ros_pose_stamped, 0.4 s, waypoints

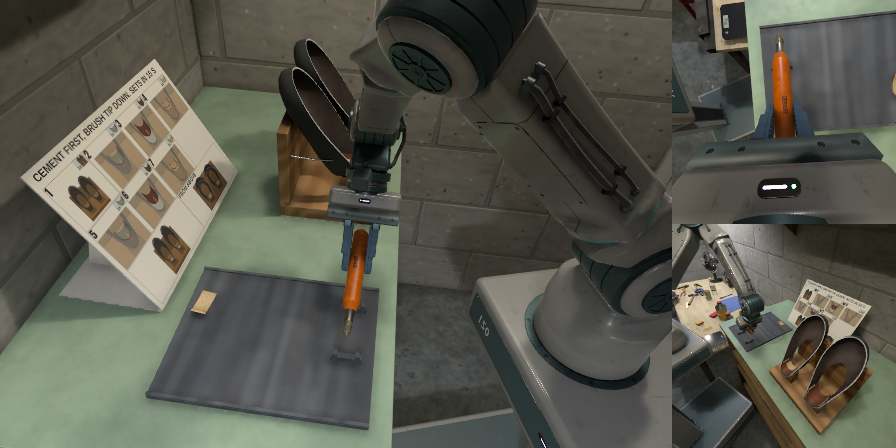R 348 -189 117, 17 49 -85, 95 -32 1, 25. Camera 501 311 665, -17 -73 -66, -98 19 4
pose: {position: {x: 0.3476, y: -0.1890, z: 0.1169}, orientation: {x: -0.781, y: -0.562, z: -0.223, w: 0.155}}
gripper: {position: 0.0250}

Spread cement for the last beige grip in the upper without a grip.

pose: {position: {x: 0.3235, y: -0.2693, z: 0.1769}, orientation: {x: -0.808, y: -0.574, z: -0.118, w: 0.066}}
gripper: {position: 0.0000}
